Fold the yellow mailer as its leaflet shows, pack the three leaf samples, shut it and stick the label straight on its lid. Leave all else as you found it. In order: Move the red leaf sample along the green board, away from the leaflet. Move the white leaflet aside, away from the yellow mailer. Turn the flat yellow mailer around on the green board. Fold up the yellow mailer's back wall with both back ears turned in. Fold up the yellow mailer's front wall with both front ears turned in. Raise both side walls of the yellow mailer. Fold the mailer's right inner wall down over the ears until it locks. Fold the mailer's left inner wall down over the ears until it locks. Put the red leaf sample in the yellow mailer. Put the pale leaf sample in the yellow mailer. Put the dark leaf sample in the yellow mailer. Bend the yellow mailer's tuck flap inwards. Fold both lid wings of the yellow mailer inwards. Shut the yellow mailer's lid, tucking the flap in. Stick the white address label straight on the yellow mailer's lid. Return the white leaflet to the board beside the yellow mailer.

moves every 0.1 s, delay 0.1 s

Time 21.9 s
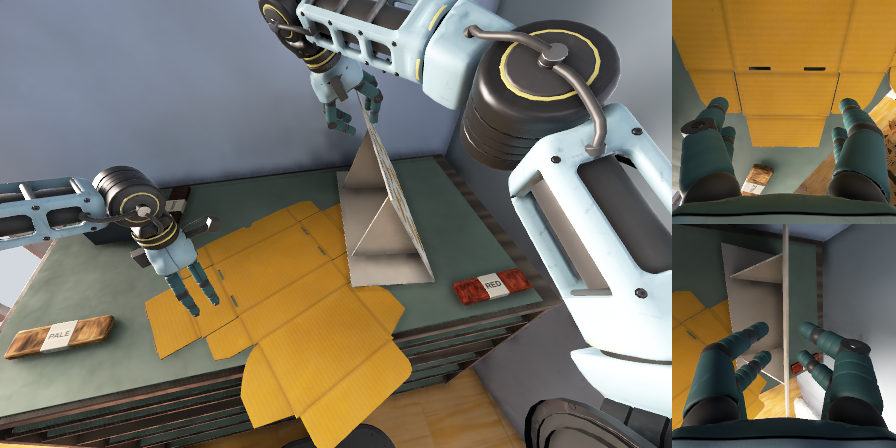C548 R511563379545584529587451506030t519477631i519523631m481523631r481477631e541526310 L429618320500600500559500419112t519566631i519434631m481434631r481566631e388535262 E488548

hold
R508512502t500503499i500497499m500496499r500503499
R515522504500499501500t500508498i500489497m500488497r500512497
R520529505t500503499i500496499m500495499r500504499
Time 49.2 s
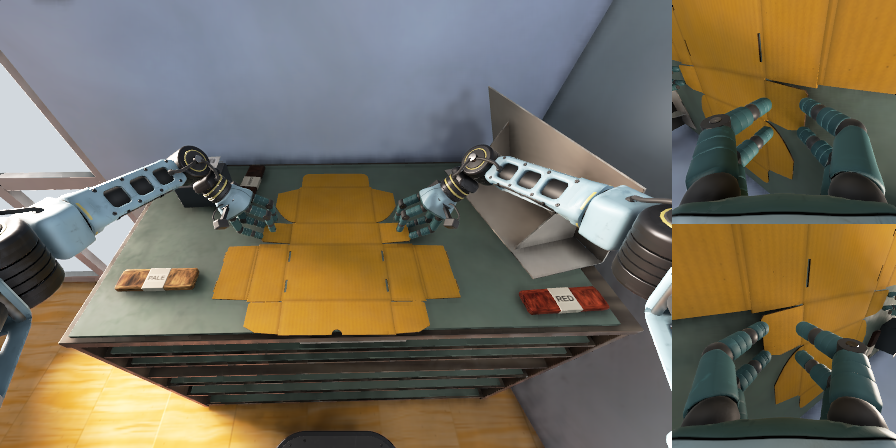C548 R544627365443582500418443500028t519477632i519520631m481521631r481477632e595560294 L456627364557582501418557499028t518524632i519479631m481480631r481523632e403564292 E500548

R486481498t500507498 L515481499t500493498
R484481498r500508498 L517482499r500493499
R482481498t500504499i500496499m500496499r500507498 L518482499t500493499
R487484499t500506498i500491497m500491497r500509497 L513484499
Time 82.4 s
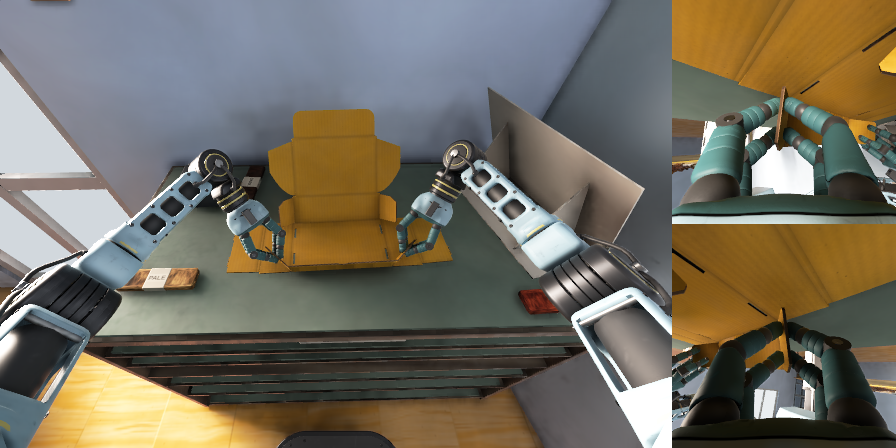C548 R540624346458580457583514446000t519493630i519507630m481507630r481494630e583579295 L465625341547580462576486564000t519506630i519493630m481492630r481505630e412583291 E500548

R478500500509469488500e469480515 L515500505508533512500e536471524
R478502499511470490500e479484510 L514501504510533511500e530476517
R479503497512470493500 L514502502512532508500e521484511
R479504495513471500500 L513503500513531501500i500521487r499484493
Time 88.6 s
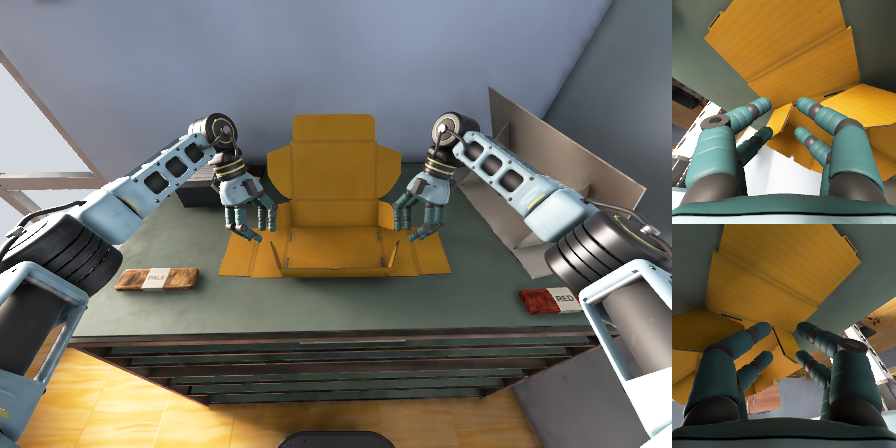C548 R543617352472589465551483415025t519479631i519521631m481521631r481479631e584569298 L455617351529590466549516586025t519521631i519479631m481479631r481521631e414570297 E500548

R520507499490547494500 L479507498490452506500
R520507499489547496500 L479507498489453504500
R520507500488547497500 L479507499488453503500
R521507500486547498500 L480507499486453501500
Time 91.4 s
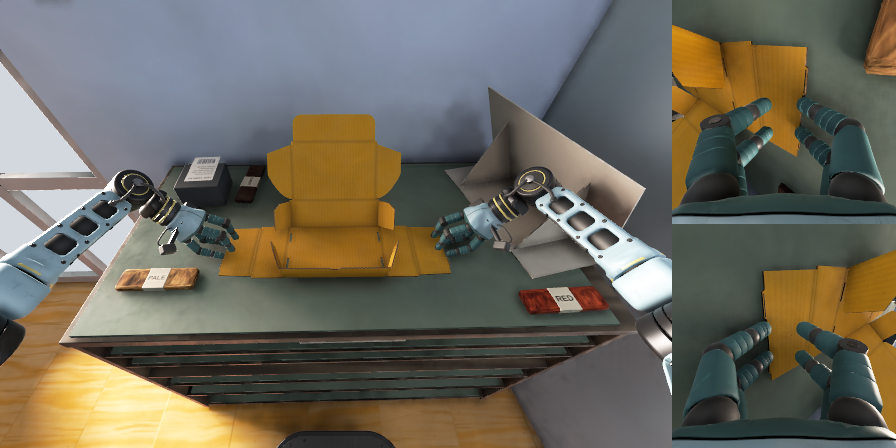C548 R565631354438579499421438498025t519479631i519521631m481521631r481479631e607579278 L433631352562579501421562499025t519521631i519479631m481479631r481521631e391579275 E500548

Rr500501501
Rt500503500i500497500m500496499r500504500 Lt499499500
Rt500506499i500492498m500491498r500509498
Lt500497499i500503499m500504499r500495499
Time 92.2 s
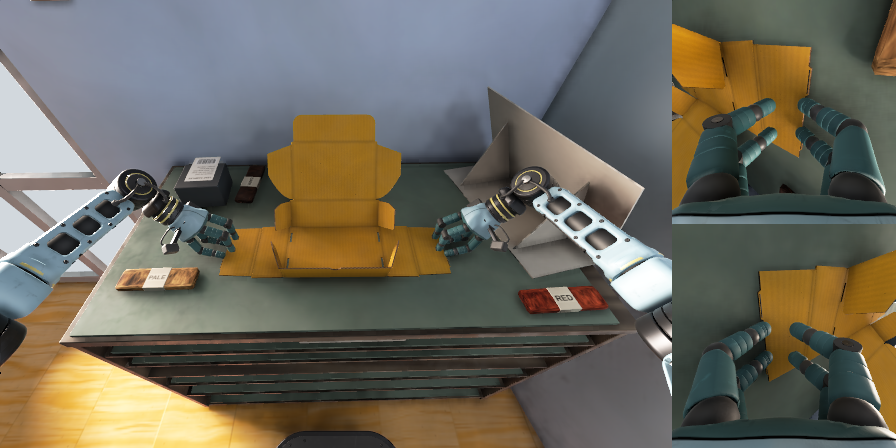C548 R565631354439580499420439498018t519479631i519513629m481512629r481479630e607579278 L434631352561580501420561499021t519522630i519485629m481486629r481522631e391579276 E500548

R493483498t500502499i500504501m500504501r500503499 L508483498
R491480498i500504501m500504501 L510480498
R488479498t500506499i500499500m500499500r500508499 L512480498
R484480499500500497500t500508499i500496499m500496499r500511498 L516480499500500503500i500499500m500499500r500493498
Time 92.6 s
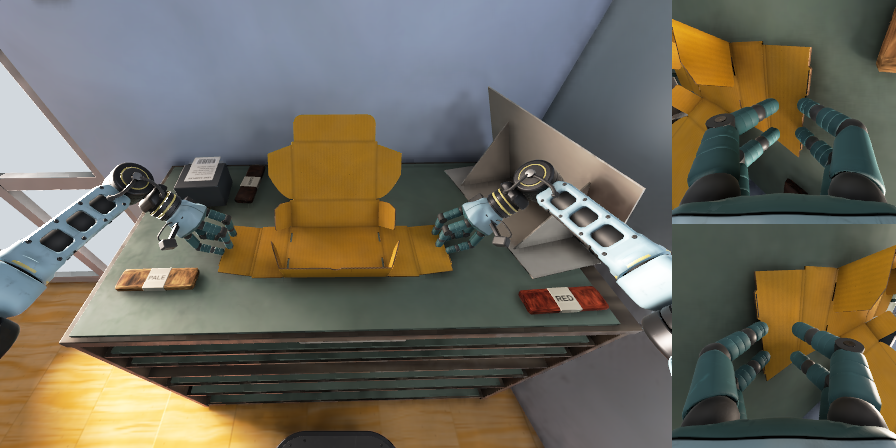C548 R564626354439580500420439498025t519476631i519517630m481515630r481475631e608577278 L434626352560580501420560499018t519521630i519487629m481488629r481521630e390577275 E500548

R480482499500500489500m500496499 L521482499500500511500t500497500r500494499
R477486499500500483500t500508498 L523486499500500517500t500497500m500498500
R477490499500500482500t500508498i500496499m500498499r500511497 L522491500500500518500r500494499
R478494499500500484500t500508498i500496498m500497498r500511497 L521494500500500517500t500496500r500493499
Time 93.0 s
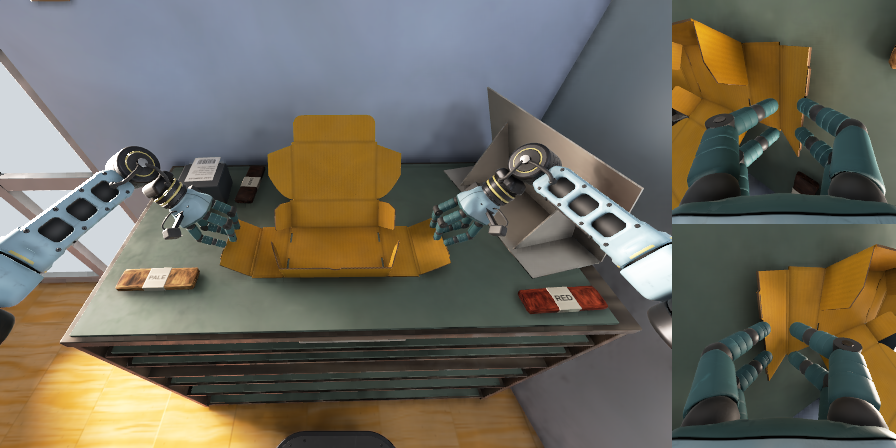C548 R560619354449586500414449499018t519479630i519513629m481512629r481479630e608574280 L438619352551586501414551499019t519521630i519486629m481487629r481521630e390574278 E500548

R480497499500500485500t500504500i500499500m500500499r500507499 L520496500500500515500
R482499499500500485500t500500501i500503501m500503501r500502500 L519498500500500515500
R482500499500499484500t500496502i500505502m500505502r500498501 L519500500500500515500t500499500i500498501m500498501r500497500
R483501499500500484500i500505502m500505502r500497502 L519501500500500516500i500497501m500497501r500499500
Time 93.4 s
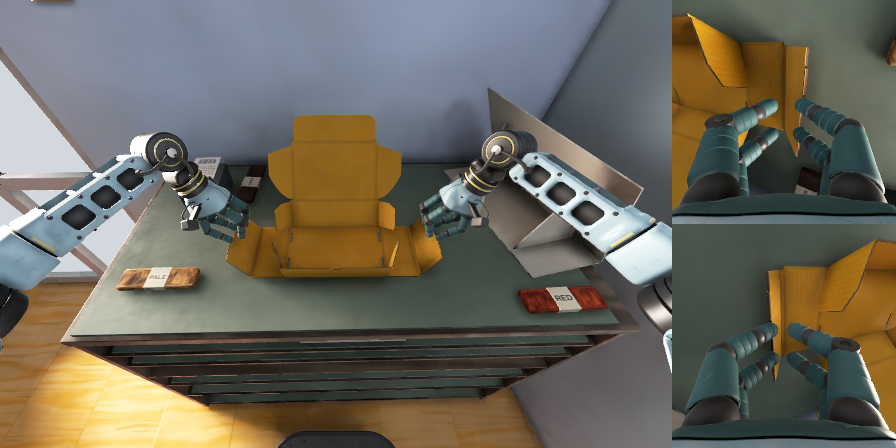C548 R555616354467594500406467499009t519486629i519511629m481512628r481486629e605571285 L443617352532595501405532499016t519518630i519486629m481486629r481518630e394571283 E500548

R482502499500500484500t500496501i500505501m500504501r500497501 L519502500500500516500i500497501m500497501
R485501499501500487500t500497501m500504501r500498501 L516501500500500513500t500501501i500497501m500497501r500500501
R490501499500500491500 L511501499500500508500
R498500499500500498500i500502500r500499501 L503500499500500501500i500498501r500500501
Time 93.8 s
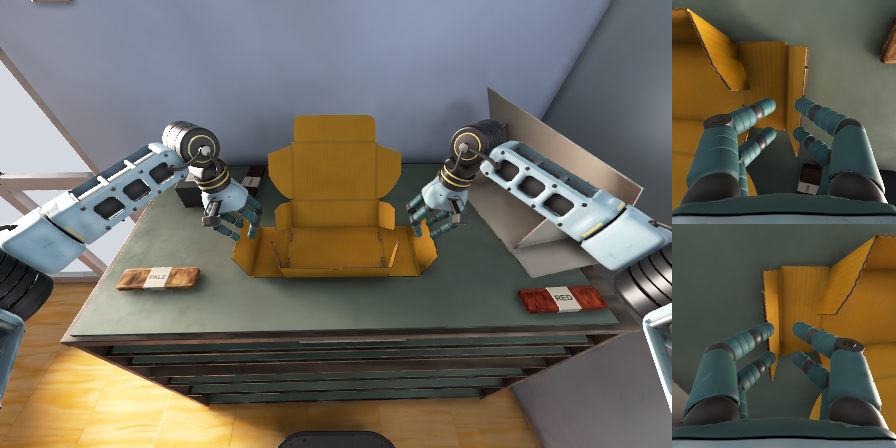C548 R550616354485599501401485498019t519482630i519517630m481517630r481482630e599569290 L448616352514599501401514499020t519519630i519483630m481483630r481519630e399569289 E500548

R505500499500500506500t500499501 L495500499500500494500m500498500
R511500499500500512500 L489500499500501488500
R514499499500500515500m500501500 L486500499500501485500i500499500
R519500499499499519500i500501501 L481500499500500481500r500499499
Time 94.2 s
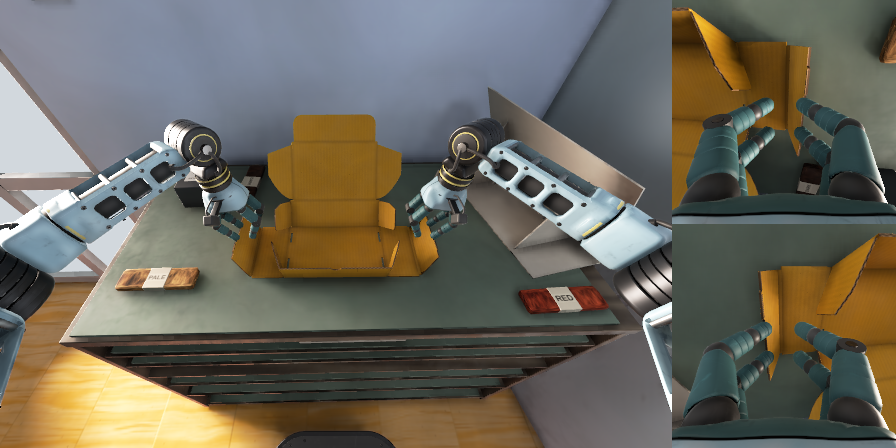C548 R551615353483599500401483498023t519480631i519519630m481518630r481480631e600569289 L448615352516599501401516499022t519520631i519482631m481481630r481520631e398569287 E500548

R527501499499499525500t500499500i500502501m500502501r500499500 L473501498500500475500t500501500i500498500m500499501r500502500
R531504503500500527500m500502501 L469504501500500473500r500502500
R524504504501501520500 L476505503501500480500
hold
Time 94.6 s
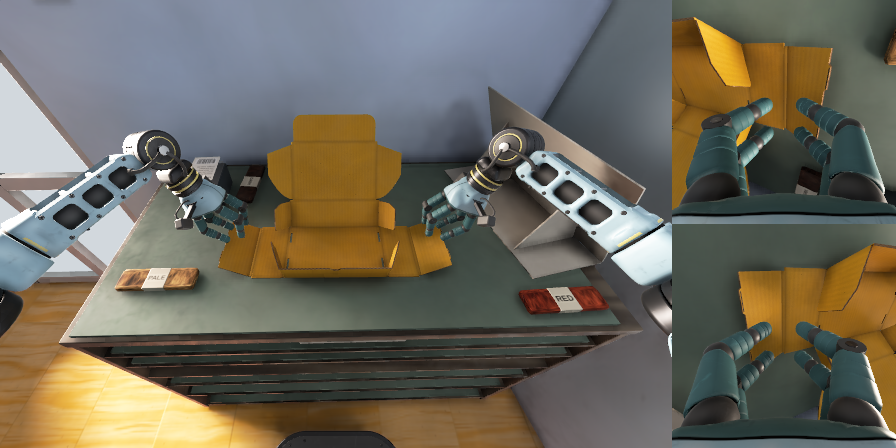C548 R558616354459591499409459498025t519479631i519520631m481520631r481480631e607571282 L440616352541591500409541499024t519520631i519480631m481480631r481520631e391572280 E500548

R504502501
hold
hold
R501500500500500501500 L499500500500500499500
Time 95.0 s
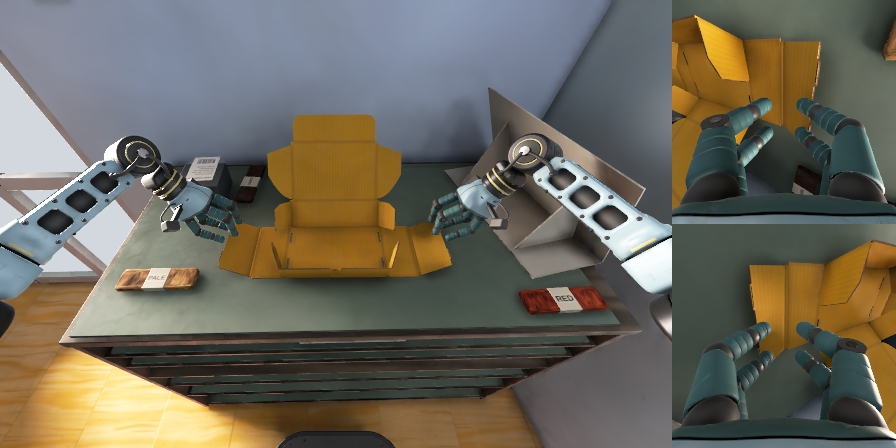C548 R561617355450587500413450498025t519479631i519520631m481520631r481479631e608572280 L437617353549587501413549499025t519521631i519479631m481479631r481521631e390573278 E500548

R507505505500500506500 L493505505500500494500
R514511511499500512500 L485511511500500488500
R519515516499500516500 L480516516500500484500
R520516517499500517500 L479516517500499483500
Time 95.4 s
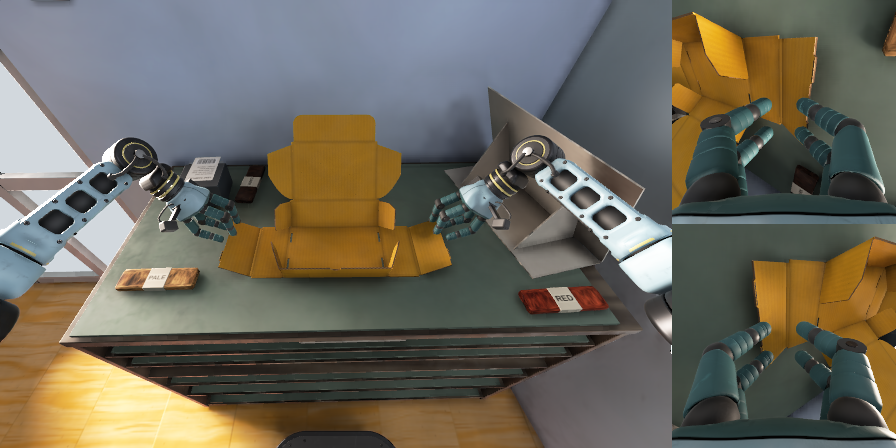C548 R563618356445584500416445499025t519479631i519521631m481520631r481479631e607573281 L436618355554584501416554499025t519521631i519479631m481479631r481521631e391574279 E500548

R514512511500500512500 L486512511500499488500
hold
R502501500 L498501500
hold
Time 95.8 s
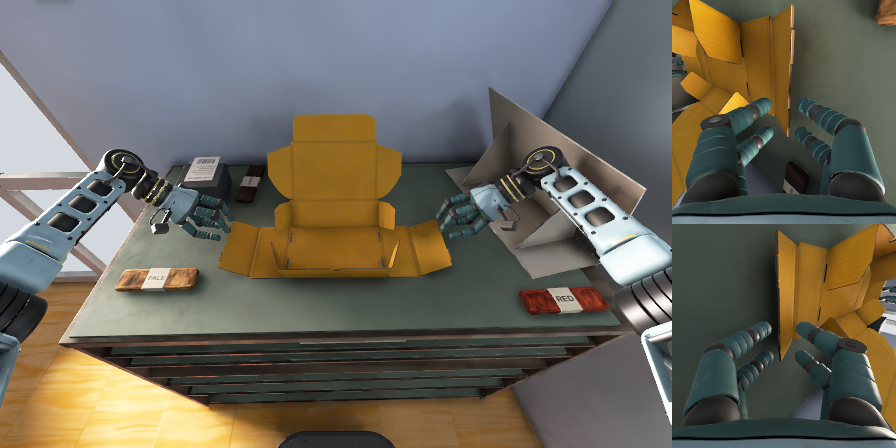C548 R568622361433574498426433499025t519479631i519521631m481520631r481479631e602575284 L431622359567574501426567499025t519521631i519479631m481479631r481521631e395576281 E500548

hold
hold
hold
R496501506t500494500i500506500m500506500r500494500 L506499507500501500500t500506500i500494500m500494500r500506500
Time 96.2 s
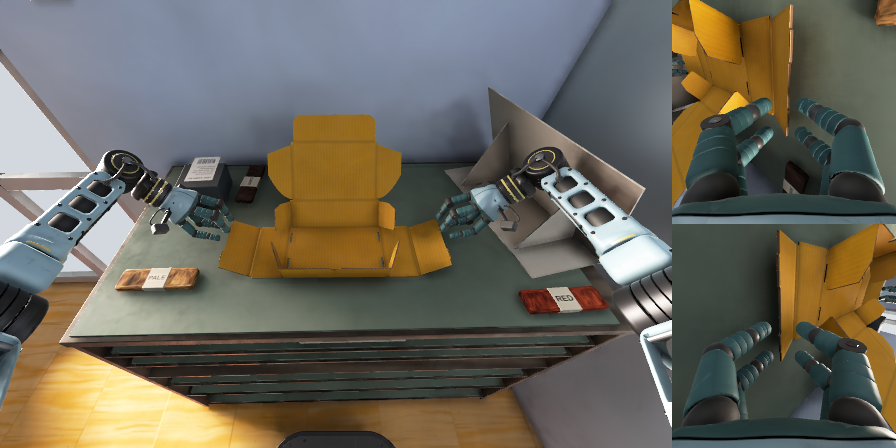C548 R568622361433574499426433499025t519479631i519521631m481520631r481479631e602576285 L430622359567574501426567499025t519521631i519479631m481479631r481521631e395576282 E500548

R491503512501501500500i500507500m500507500 L512499513m500493500
R482509512 L520505513t500505500
R476512507r500497500 L525510508i500497500
R476504502i500501500m500501500 L524505502
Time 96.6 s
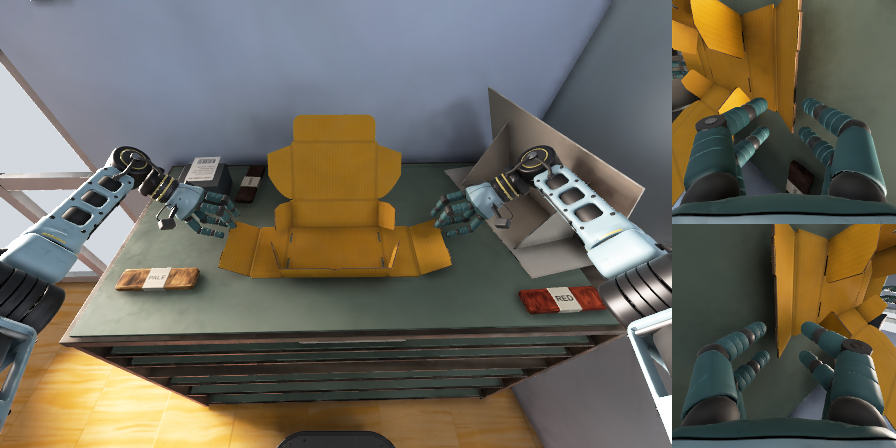C548 R565624364433574499426433499036t519474631i519526631m481526631r481474631e598575288 L433623363567574500426567499036t519526631i519474631m481474631r481526631e400576286 E500548

R479492498500500500500 L520495498r500501500
R481481498 L519484498
R480475498 L519478498
R481475499 L519476499
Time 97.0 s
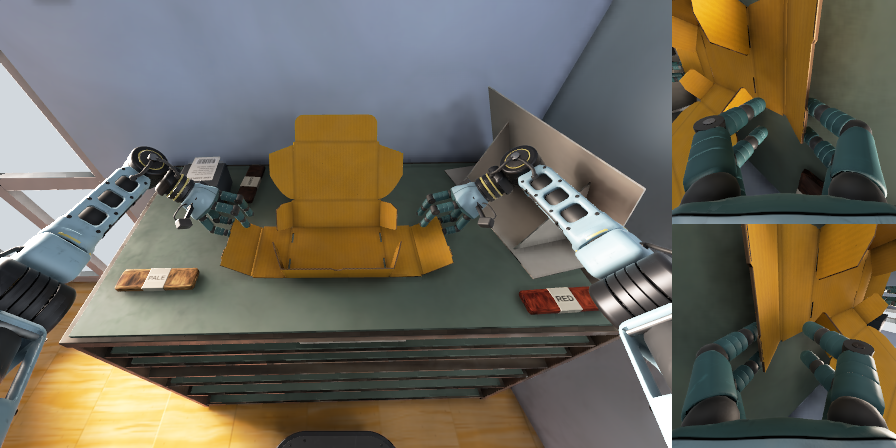C548 R557623365433574500426433499038t519473631i519527631m481527631r481473631e597576288 L441623363567574500426567499038t519527631i519473631m481473631r481527631e401577286 E500548

R482476498 L518476499
R483477498 L517477499
R484478498 L516478498
R481479498r500501500 L518479498r500499500
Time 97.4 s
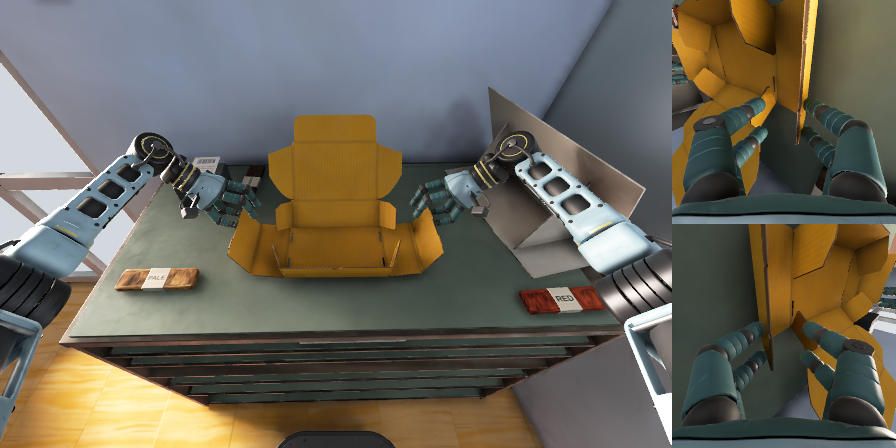C548 R551615365433574500426433499038t519473631i519527631m481527631r481472631e598574288 L447615363567575500425567499038t519527631i519473631m481473631r481528631e400575287 E500548

R479480498 L521480499
R476480499r500502500 L524481499r500498500
R476481499 L525481499t499499500
R475484498 L525483499
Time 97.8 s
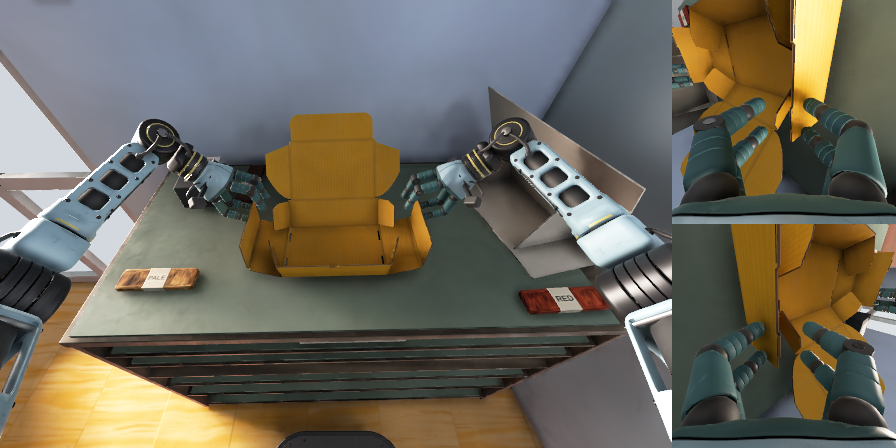C548 R545608365433574500426433499038t519473631i519527631m481527631r481472631e597573290 L453608363567575500425567499038t519527631i519473631m481473631r481528631e401573288 E500548

R475486498r500502500 L526486499
R474488498 L526489499
R474489499r500502500 L526489499
R474492499t499501501 L526491499r500498499
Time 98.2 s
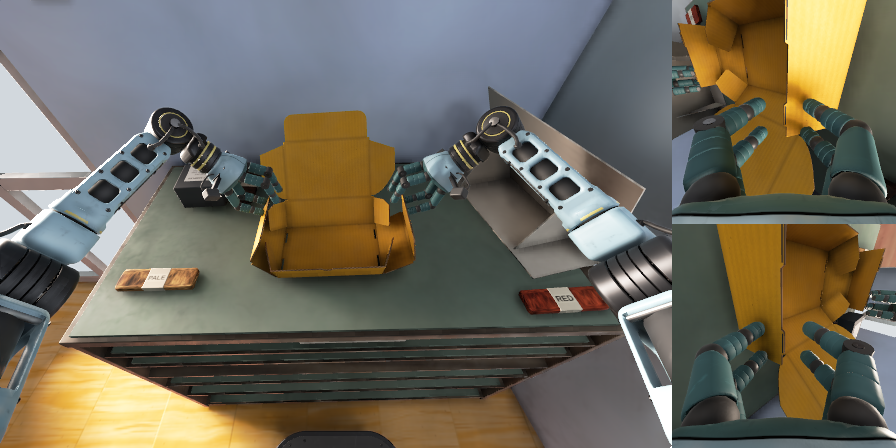C548 R536603365433574499426433499038t519473631i519527631m481527631r481473631e595572291 L462603363567575500425567499038t518527631i519473631m481473631r481527631e403572290 E500548

R475494499 L525494498t501500500
R475495498r500502500 L525496498
R475496498t500501500 L525496498r500499500
R472498498r500499500 L527498499
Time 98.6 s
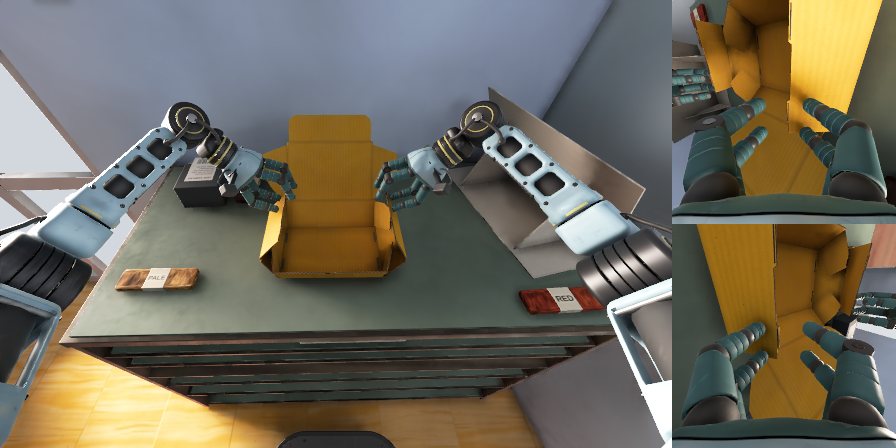C548 R528601365433574499426433499038t518473632i519527631m481527631r481474631e592571294 L471601363567575500425567499038t519527631i519473631m481473631r481526631e407572292 E500548

R470501499r500499500 L530500499r500501500
R471504498t501501499 L529504499
R475506499 L526506499
R482505499 L518506499
